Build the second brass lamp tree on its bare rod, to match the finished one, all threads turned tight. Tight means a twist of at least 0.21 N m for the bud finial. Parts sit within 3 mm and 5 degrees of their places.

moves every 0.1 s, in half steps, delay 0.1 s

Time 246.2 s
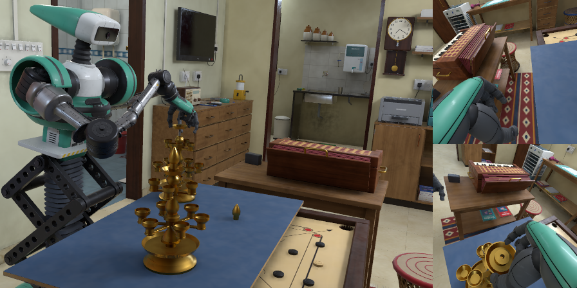C512 R468567659487593534595501533037t515511624i515582625m506545563r490543556l478542551e416566570 L470585735502593464400500493028t515483624i515424626m507457574r490460566l478461560e365568755

R500510500
R500510500
R500506500
hold
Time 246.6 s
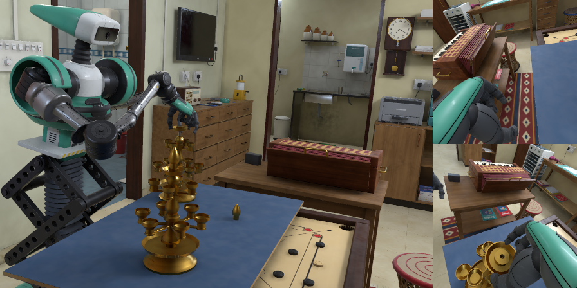C512 R468569658487593534595501533037t515511624i515582625m506545563r490543556l478542551e416567570 L470585735502593464400500493028t515483624i515424626m507457574r490460566l478461560e365568755

hold
hold
R500512500
R500524500
R498526500500500502500
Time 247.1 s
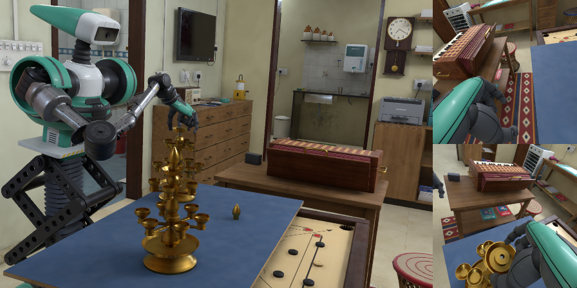C512 R468571659487593534594501533037t515511624i515582625m506545563r490543556l478542551e415568570 L470585735502593464400500493028t515483624i515424626m507457574r490460566l478461560e365568755

R498518500
R500508500
hold
hold
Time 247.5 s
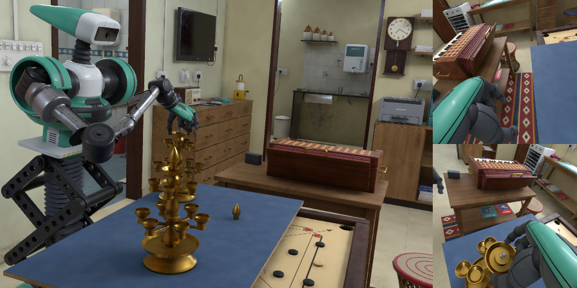C512 R468574659487593534594502533037t515512624i515582625m506545563r490543556l478542551e414570569 L470585735502593464400500493028t515483624i515424626m507457574r490460566l478461560e365568755

Rt500506500i500494500
R500498498t500501500i500499500
Rt500499500i500501500
R501494496t500499500i500502500
R506476491t500498500i500502500
R517458479t500502500i500498500m500498511r500497510l501497509
R539464459497502497500t501507500i501493500m500498510r500497509l501497508
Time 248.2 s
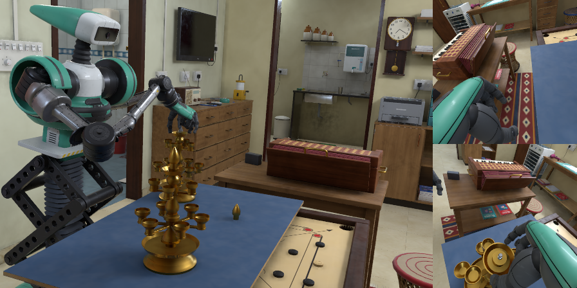C512 R469571657487593534595502533041t515509624i515585625m506545563r490543556l478542551e414569569 L470585735502593464400500493028t515483624i515424626m507457574r490460566l478461560e365568755

R560486439493504496500t500512499i501488499m500499505r500499505l501499504
R572514431488506498500t500501500i500499500m500500503r500500503l500500502
R574536432488506498500t500502500i500498500
R571554435487506495500t500501500i500497500
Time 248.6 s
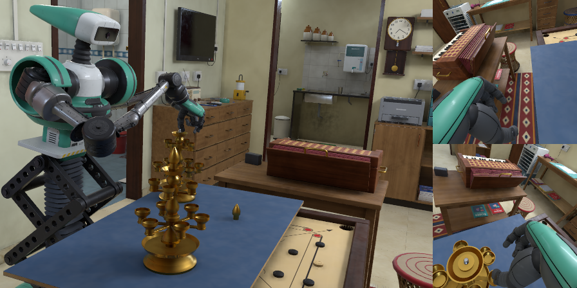C512 R481570645489595529595502530029t515516624i515578625m507543572r490540564l478539558e416564566 L470585735502593464400500493028t515483624i515424626m507457574r490460566l478461560e365568755

R568562439487506495500t500501500i500498500
R567564443485508495500t500502500i500498500
R567568443485508495500t499500500i500501500
R565570444485508495500e500498500
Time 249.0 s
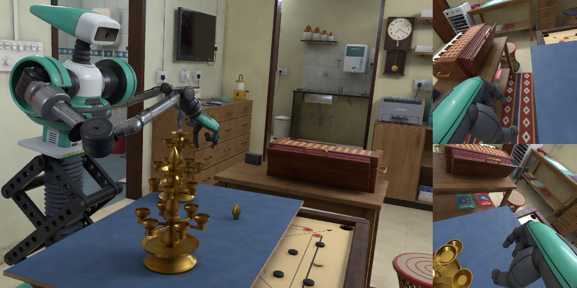C512 R495583632492598520597502525026t515518624i515575625m507543574r490540566l478539559e415565565 L470585735502593464400500493028t515483624i515424626m507457574r490460566l478461560e365568755

R565572444485508495500e503498505
R565572446485508493500e504498511
R562574448485508493500t501500500e506502518
R562576450487508493500e510502522
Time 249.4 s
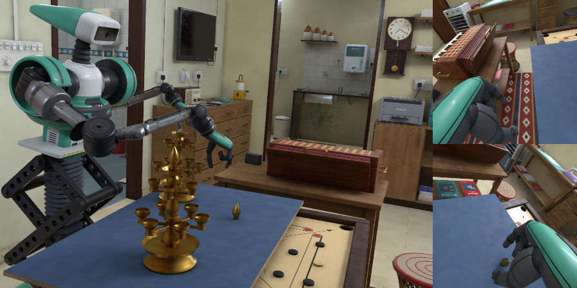C512 R508597621496599510598502521027t514518624i515576625m507543574r490540566l478539559e416564566 L470585735502593464400500493028t515483624i515424626m507457574r490460566l478461560e365568755

R559580451487506495500
R552576458489504496500
R542568466491504496500
R527556477
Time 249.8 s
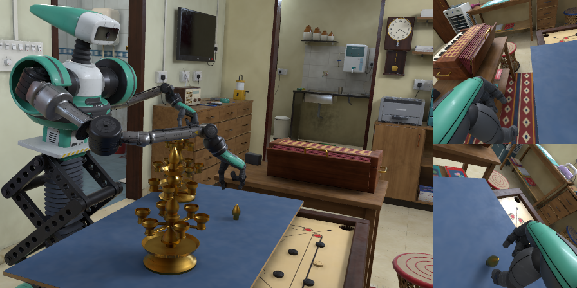C512 R519613610498600501599501517027t515518624i515576625m507543574r490540566l478539559e418564572 L471585735502593464400500493028t515483624i515424626m507457574r490460566l478461560e365568755

R517544489499502496500
R507524497
R502510500
R500500500
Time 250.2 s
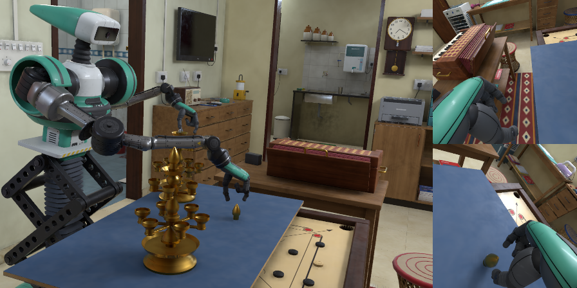C512 R522621608500600500599500516027t515518624i515576625m507543574r490540566l478539559e419565576 L470585735502593464400500493028t515483624i515424626m507457574r490460566l478461560e365568755

hold
hold
R502520500i500499500
R502542500t500505500i500496500
R502548500t500502500i500499500
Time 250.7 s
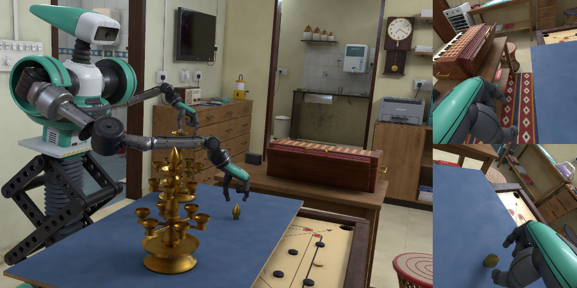C512 R523622608500600500599500516027t515518624i515576625m507543574r490540566l478539559e419566576 L470585735502593464400500493028t515483624i515424626m507457574r490460566l478461560e365568755

R502538500t500502500i500499500
R502528500t500507499i500493499m500500499r500500499l501500499
R500522500t500504500i500496500m500500501r501500500l501500500
R500512500i500497500
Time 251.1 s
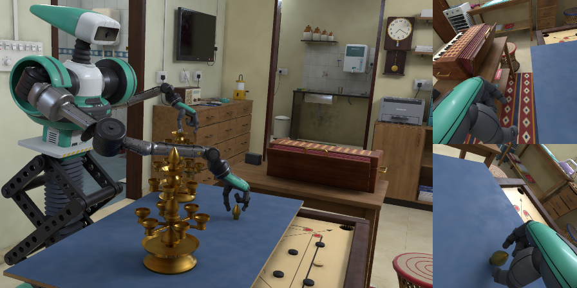C512 R523631608500600500599500516021t515521624i515573625m507543574r490540566l478539559e419567580 L470585735502593464400500493028t515483624i515424626m507457574r490460566l478461560e365568755

R500506500t500502501i500498501r500500501
Rt500503500
R500500500t500504500i500496500
Rt500505500
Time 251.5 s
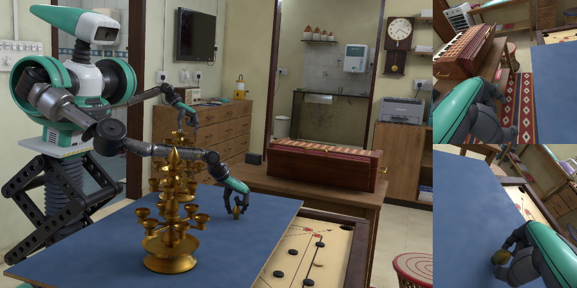C512 R523632608500600500599500516015t516526624i515569626m507543575r490540566l479539559e419567581 L470585735502593464400500493028t515483624i515424626m507457574r490460566l478461560e365568755

Rt500501500i500498500
Rt500507498i501492498m500501498r500500499l500500499
Rt501513496i502485496m500500497r500500497l500500497
Rt501516495i502482495m500500497
Rm500500497r500500497
Rt501516495i502483495m500500497r500500497l501501498
R498494500m500500497l501501498
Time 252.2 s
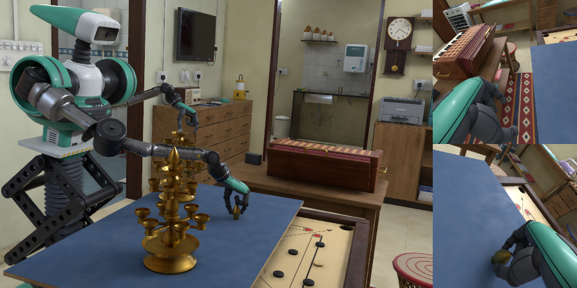C512 R523633608500600500599500516012t515528624i515566625m507543571r490540563l479539556e419567581 L470585735502593464400500493028t515483624i515424626m507457574r490460566l478461560e365568755

R496484499m500500497r500500497l501501498
R491472496m500500497r500500497l500500498
R484464490
R471460484500502500500m500500497r500501497l500500498
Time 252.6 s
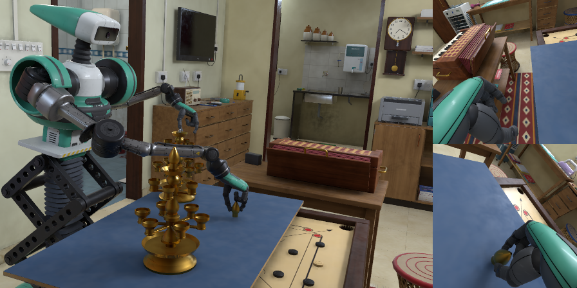C512 R522629608500600500599500516011t515528624i515566625m507544567r490540559l479540554e419568579 L471585735502593464400500493028t515483624i515424626m507457574r490460566l478461560e365568755

R456460476500504502500e469508432
R437464468500506502500e455512421
R418468460500506502500m500501498r500501499l500501499e440516416
R410472454502508500500e430516416
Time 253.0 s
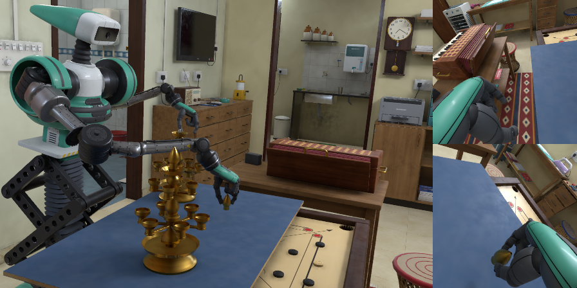C512 R512622603500600500599500513011t515528624i515566625m507544564r490541557l479540552e412570566 L471585735502593464400500493028t515483624i515424626m507457574r490460566l478461560e365568755

R406476451502508502500
R409484456502506502500r499501499l500501499
R420488461500504502500
R443494472
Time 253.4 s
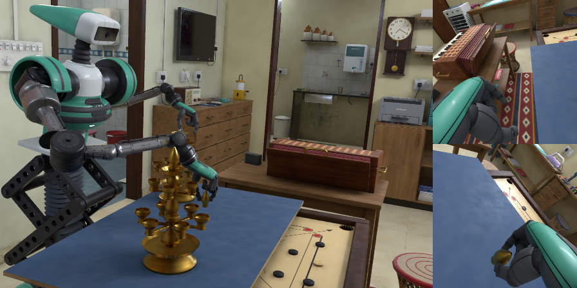C512 R494617594501600500600499508012t515528624i515566625m507545563r490542556l478542551e397573550 L470585735502593464400500493028t515483624i515424626m507457574r490460566l478461560e365568755

R472496486
hold
hold
hold
